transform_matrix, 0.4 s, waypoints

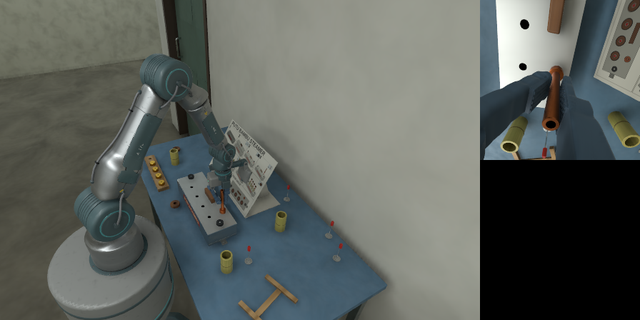R 456 131 141, 0 0 -100, 99 -12 0, 13. Base. Camera 87 -681 1009, 38 70 -60, 88 -47 1
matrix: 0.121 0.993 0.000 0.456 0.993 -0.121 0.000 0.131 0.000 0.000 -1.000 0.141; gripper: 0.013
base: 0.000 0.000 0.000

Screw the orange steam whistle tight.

matrix: 0.454 0.891 -0.001 0.454 0.891 -0.454 -0.001 0.129 -0.001 0.000 -1.000 0.141; gripper: 0.000
